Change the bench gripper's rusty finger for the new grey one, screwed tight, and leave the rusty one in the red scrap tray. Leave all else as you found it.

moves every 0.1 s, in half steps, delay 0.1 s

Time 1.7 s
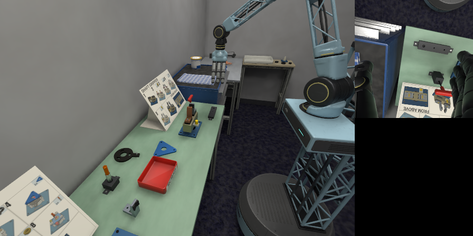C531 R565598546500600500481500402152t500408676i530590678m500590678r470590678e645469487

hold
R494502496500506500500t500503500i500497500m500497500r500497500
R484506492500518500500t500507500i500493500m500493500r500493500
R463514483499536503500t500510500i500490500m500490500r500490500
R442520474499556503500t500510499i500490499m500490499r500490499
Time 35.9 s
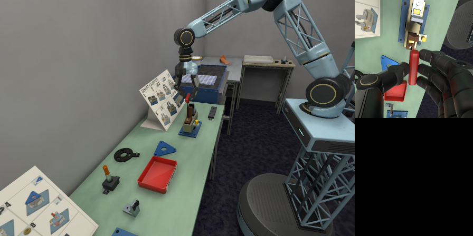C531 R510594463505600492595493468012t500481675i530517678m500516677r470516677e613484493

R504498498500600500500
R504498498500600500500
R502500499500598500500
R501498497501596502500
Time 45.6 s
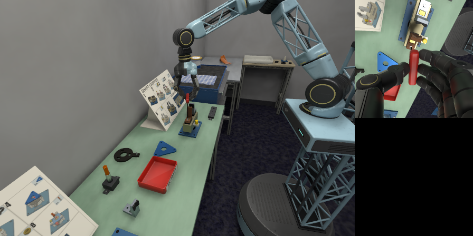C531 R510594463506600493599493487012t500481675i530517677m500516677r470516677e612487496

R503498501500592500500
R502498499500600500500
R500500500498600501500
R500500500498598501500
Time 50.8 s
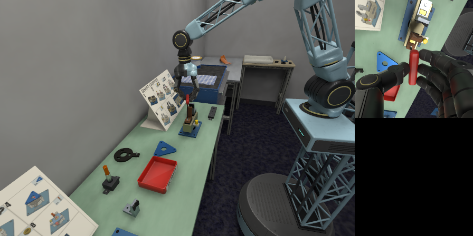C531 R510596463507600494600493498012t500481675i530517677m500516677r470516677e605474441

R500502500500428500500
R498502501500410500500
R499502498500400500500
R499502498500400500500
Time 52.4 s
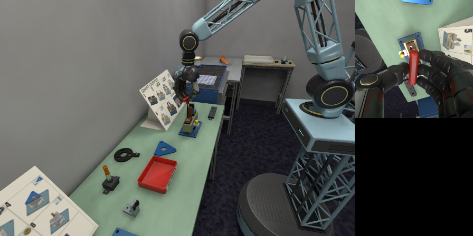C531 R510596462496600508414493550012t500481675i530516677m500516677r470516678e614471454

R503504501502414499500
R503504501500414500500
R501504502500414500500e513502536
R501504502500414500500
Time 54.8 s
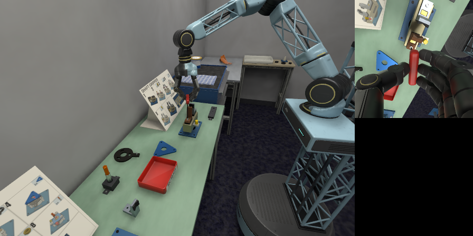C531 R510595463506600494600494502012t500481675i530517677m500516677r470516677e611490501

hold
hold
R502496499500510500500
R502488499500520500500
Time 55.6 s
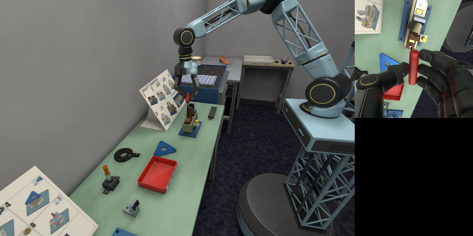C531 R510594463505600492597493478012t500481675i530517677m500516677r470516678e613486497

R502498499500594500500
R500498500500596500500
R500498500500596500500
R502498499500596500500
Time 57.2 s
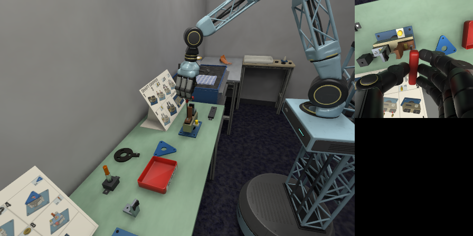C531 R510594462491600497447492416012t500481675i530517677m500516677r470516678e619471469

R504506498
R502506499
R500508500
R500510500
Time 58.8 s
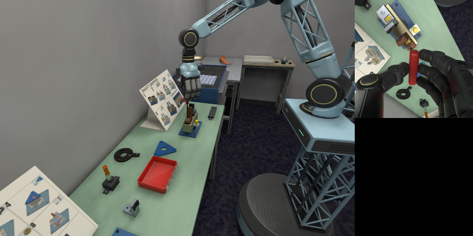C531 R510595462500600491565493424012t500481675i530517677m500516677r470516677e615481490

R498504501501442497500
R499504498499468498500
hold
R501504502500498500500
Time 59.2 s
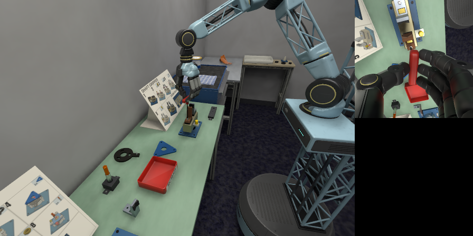C531 R510595462502600491583493445012t500481675i530517677m500516677r470516677e613484493

R500504500
hold
hold
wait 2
R502492499500508500500
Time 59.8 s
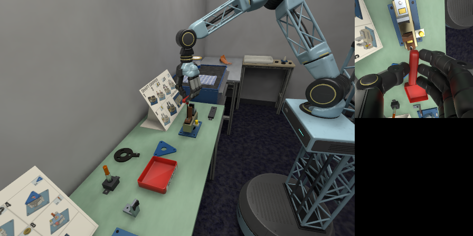C531 R510595462502600491583493445012t500481675i530517677m500516677r470516677e613484493

R502480499500516500500
R502482499
R500492500500506500500
hold
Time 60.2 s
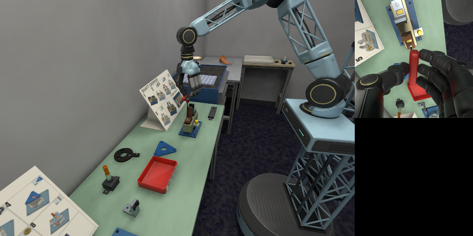C531 R510593462502600491579493438012t500481675i530517677m500516677r470516678e615482492

hold
R502486499500510500500
R500472500500524500500
R501452508500544500500
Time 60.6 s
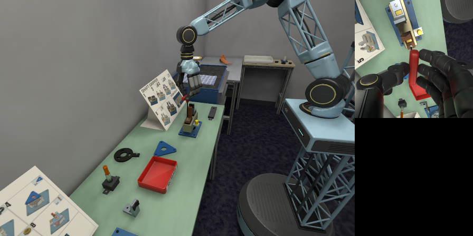C531 R510591462501600491575493434012t500481675i530517677m500516677r470516678e615482491

R503438518500564500500
R507432538500580500500
R510438556500590500500
R509458576498594501500
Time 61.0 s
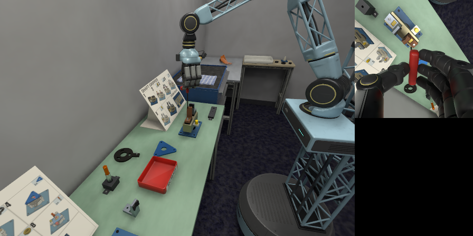C531 R511579468497600492536493407012t500481675i530517677m500516677r470516678e622475484

R510480589498594501500
R511506597500594500500
R511526595500596500500
R510542589500596500500e496500502
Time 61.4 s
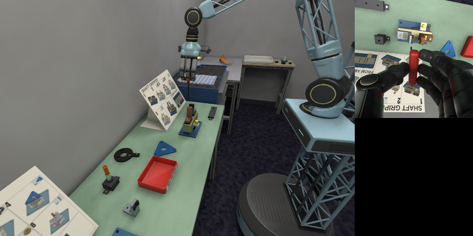C531 R513577489491600495460492409012t500481675i530517677m500516677r470516678e628470478

R511554584503596501500e489506505
R511566580503594501500t500522490i500488496r500489496e480510504
R509572574501594502500
R508574572500594500500
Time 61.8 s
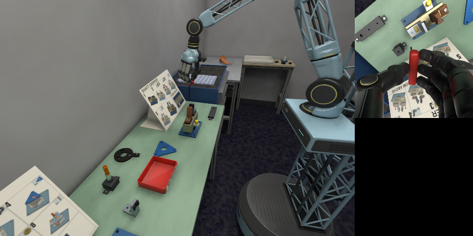C531 R515590505490600502411492455012t500481675i530517678m500516677r470516678e624472479

R508574572502594499500
R506568567502586499500
R506558556503574501500
R506542541503554501500
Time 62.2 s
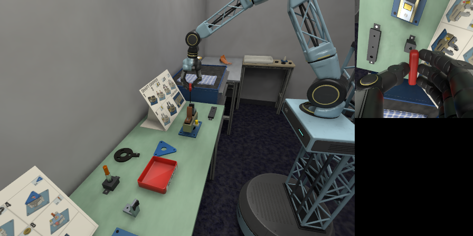C531 R516603518494600506401493509012t500481675i530517678m500516677r470516678e617476481

R504528524503536501500
R500512511
R499504503500504500500
R500500500500500500500
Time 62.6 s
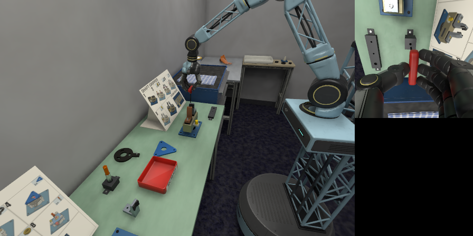C531 R517608523495600508405493531012t500481675i530517678m500516677r470516678e613479481

hold
hold
R500500494
R500502489
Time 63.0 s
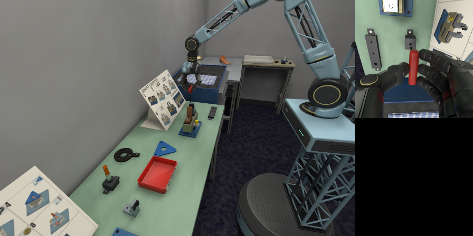C531 R517608523495600509405492531012t500481675i530517678m500516677r470516678e613478481

R499504487
R499506492
R498506496
R500506500
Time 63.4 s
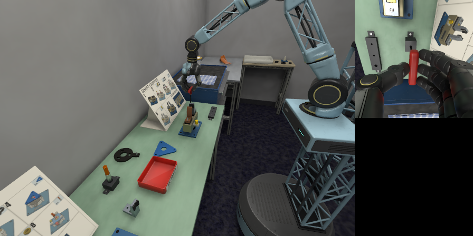C531 R517609521495599509405492531012t500481675i530517678m500516677r470516678e612478480

R502508499
R502512499
hold
hold
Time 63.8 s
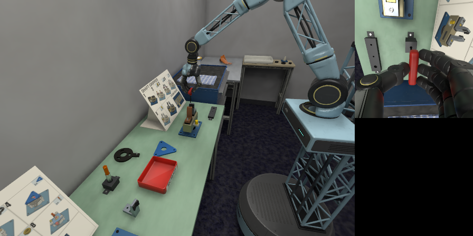C531 R517611521495600509405493531012t500481675i530517678m500516677r470516678e611479481

hold
R500514500
R500532500
R500552500
R501556502
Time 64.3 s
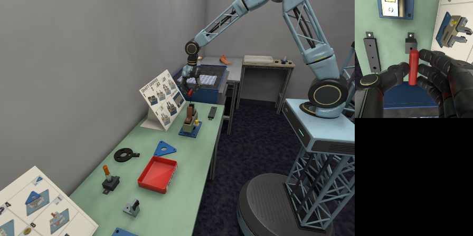C531 R517615521495600509405493531012t500481675i530517678m500516677r470516678e609481482

R501544502
R500528500
R500512500
hold
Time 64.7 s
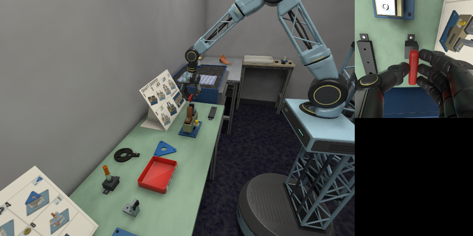C531 R517624521495600508405493531012t500481675i530517678m500516677r470516678e606483484

hold
Rt500517493i500490497m500490497r500491497
Rt500506498i500497499m500497499r500497499
Rt500499500i500501500m500501500r500501500
hold
Rt500499500i500501500r500501500
Rm500501500
Rt500497500i500503500m500503500r500503500
Rt500493500i500507500m500508500r500507500
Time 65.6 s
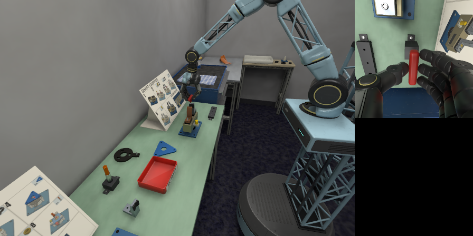C531 R517624521495600509405492531017t500479676i530519678m500519678r470518678e606484484

Rt500491500i500508500m500508500r500508500
Rt500494500
Rm500503500r500504500
Rr500502500
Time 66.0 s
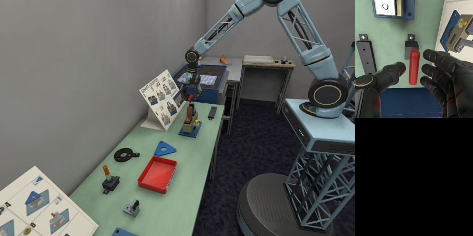C531 R517624521495600509405492531032t500471676i530526678m500526678r470526678e606484484

R500498500t500499500i500502500m500502500r500502500
R500494500t500495500i500505500m500505500r500505500
R499484498t500492500i500508500m500508500r500508500
R503468497t500490500i500509500m500509500r500509500
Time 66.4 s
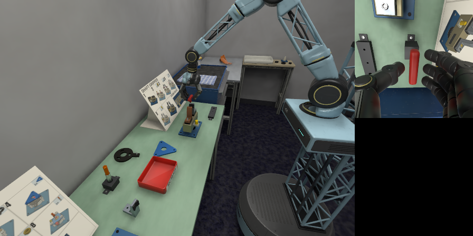C531 R517623521495599509405492531039t500468676i530530678m500530678r470530678e607483483

R505452491t500493500
R512444478e534472482
R522444463
R532452452
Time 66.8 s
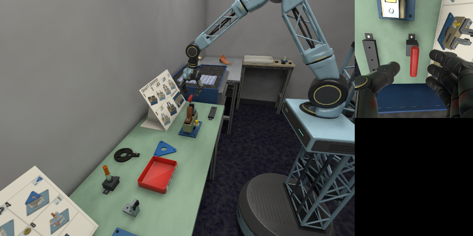C531 R518613518495599509405492531054t500460676i530538678m500538678r470538678e613477479

R534464445
R527478455
R518486471
R509494485
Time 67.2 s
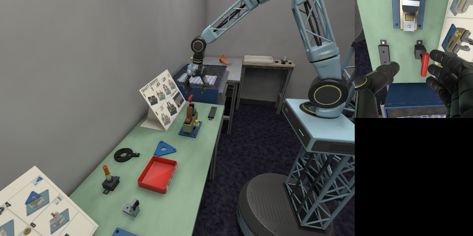C531 R525606508494599509405492531055t500460676i530538678m500538678r470538678e620472472

R502498495
hold
hold
Ri500501500r500501500
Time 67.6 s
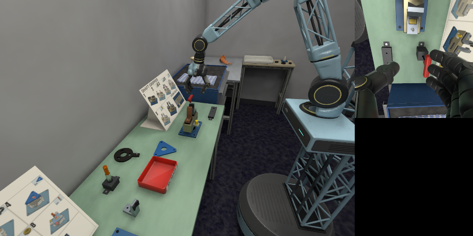C531 R525606507495599509405492531055t500460676i530538678m500538678r470538678e620472472

Rt500492503i500512502m500508502r500512502
Rt500476505i500537502m500525504r500537502
Rt500459503i500563492m500538503r500561493
Rt500456498i500571477m500537499r500568479
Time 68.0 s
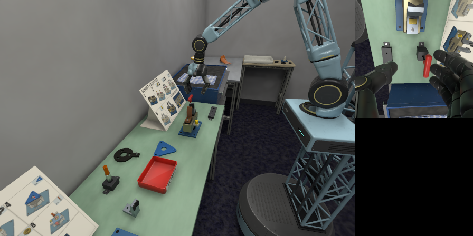C531 R525606507495599509405492531086t500446680i530563681m500555682r470563681e620472472

Rt500471496i500547478m500528496r500541484
Rt500485495i500521487r500519488
Rt500493497i500508493r500511491
Rr500505496
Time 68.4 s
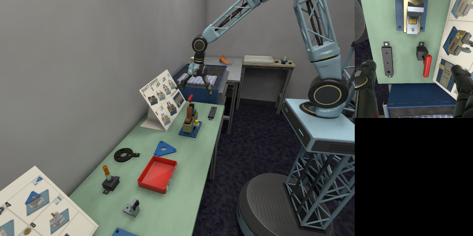C531 R525606507495599509405492531152t500411677i530621660m500589679r470617664e620472472

Rt500499499m500500499r500507493
R496500491t500505499m500496499
R492500480t500508500m500492500r500503497
R486502460497500499500t500509500m500491500
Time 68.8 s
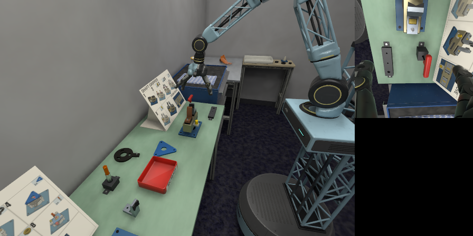C531 R525606506495599509405492531151t500412676i530625657m500586678r470623658e620472472

R482502445495500498500t500510500m500490500
R475502428494502496500t500509499m500490499
R470502415494500496500t500507499m500490499
R467506410494500496500t500506500m500490500
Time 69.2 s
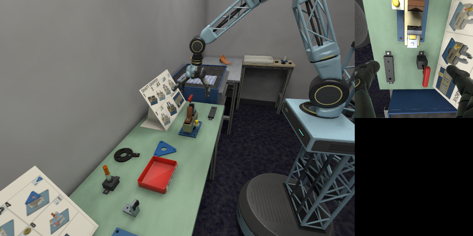C531 R520606494497600506405495532126t500423676i530625657m500573678r470625657e616473469

R471508413495500498500t500506500m500490500
R473508423495500498500t500507500m500489500
R478506436495500498500t500508499m500489500
R484504457t500508499m500489500
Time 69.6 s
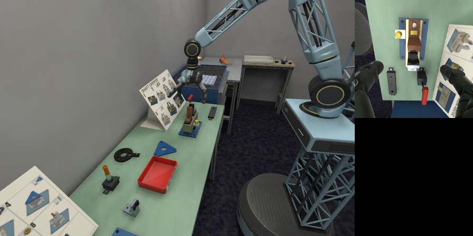C531 R515608476499600502405498532106t500430676i530625657m500560678r470625657e611474465

R491504473497500499500t500508500m500489500
R497502486t500509500m500489500
Rt500509500m500489500
Rt500510500m500489500
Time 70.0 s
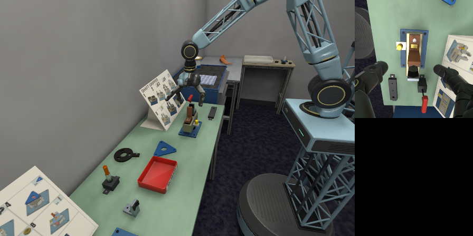C531 R513609471500600501405500532083t500440676i530625657m500546678r470625657e609475464

Rt500509500m500495500
Rt500509500m500495500
Rt500510500
Rt500511500
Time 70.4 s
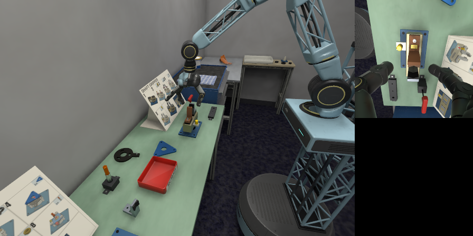C531 R513609471500600501405500532065t500450676i530625657m500538678r470625657e609475464

Rt500502500i500499501m500496500
Rt500508499i500495504m500485497r500495504
Rt500502500i500500501m500501500r500500501
R498504501t500505500m500502501
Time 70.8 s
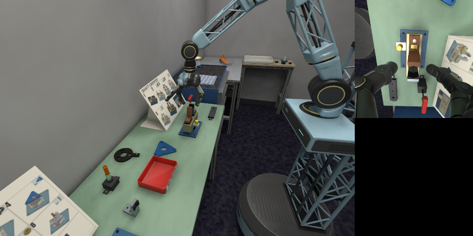C531 R513609471500600501405500532052t500457676i530623658m500532677r470624658e609475464

R498510501t500505500
R497520499498500501500i500501499
R499530498i500499501m500494499r500499501
R500536500t500501500i500501500m500499500r500501500e483514516
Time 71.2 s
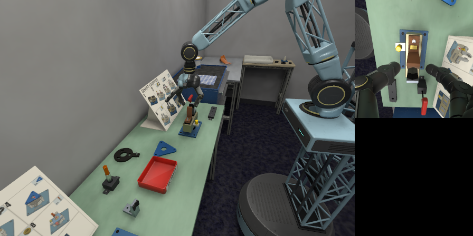C531 R513611471500600500405500532048t500463676i530624657m500534678r470624657e607476465

R500538500t500501500m500501500
R500534500
R502522499
R499512498
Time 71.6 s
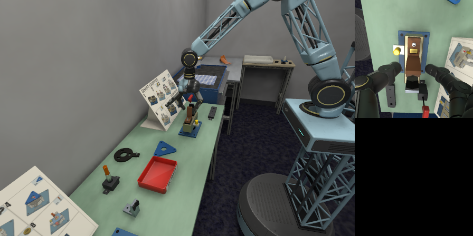C531 R512619471500600500405500532046t500464676i530624658m500533678r470624657e604479467

R500504500
hold
hold
Rt500502500m500498500
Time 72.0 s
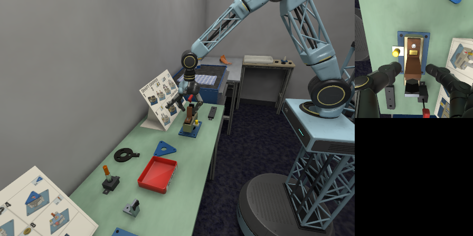C531 R513620471500600500405500532046t500464676i530624658m500533678r470624658e604479467

Rt500505500m500495500
Rm500495500
Rt500505500m500495500
Rt500505500m500495500
Rt500505500m500495500
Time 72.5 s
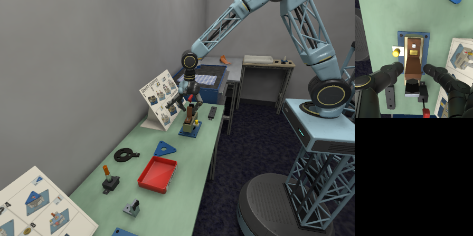C531 R512620471500600500405500532037t500468676i530624658m500528678r470624658e604479467

Rt500505500m500495500
Rt500505500m500495500
Rt500500501m500499500
Rt500508497i500499501m500486495r500499501
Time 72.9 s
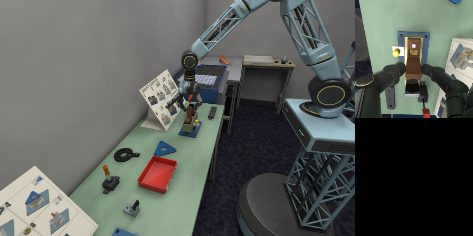C531 R513620471500600500405500532027t500473676i530624658m500524679r470624658e604479467

Rt500517493i500495504m500473488r500495504
Rt500524490i500492507m500465483r500491507
R500498500i500492506r500492506
R500494500i500492506r500492506
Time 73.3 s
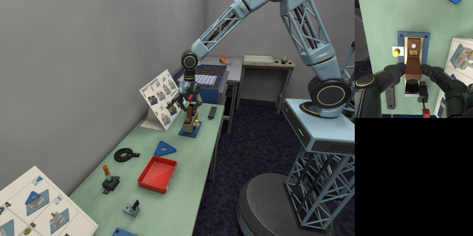C531 R512620471500600500405500532024t500475675i530619662m500522677r470619662e604479467

R500486500i500492506r500492505
R500474500i500492505r500492505
R502466499i500493504r500492505
R500468500r500492505
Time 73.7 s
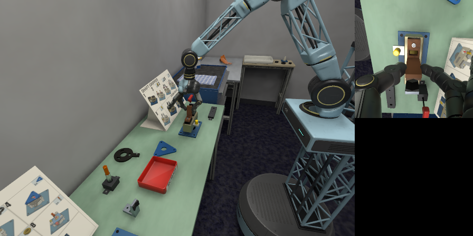C531 R512617471500600500405500532023t500475675i530609669m500521677r470608669e605478467

R501476502499500498500i500494503r500492505
R501488502i500493503r500493503
hold
Ri500494503r500497501
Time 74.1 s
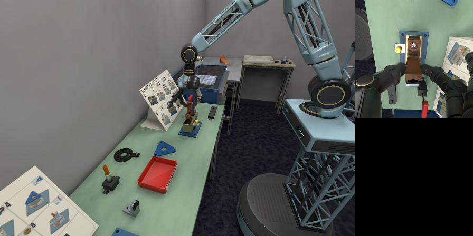C531 R513612471500600500405500532023t500475675i530600674m500521677r470598675e607477466

Ri500496502r500497501
R499500498
R497500486500506500500
R492502469500516500500
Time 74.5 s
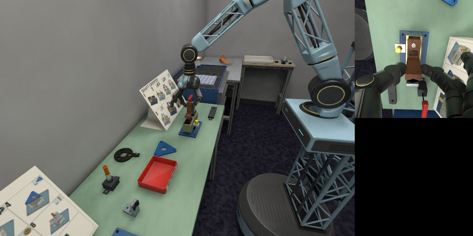C531 R513612471500600500405500532023t500475675i530595676m500521677r470595676e607477466

R484504444500528500500
R477508423501538502500
R472512405501546502500
R470516395499550503500
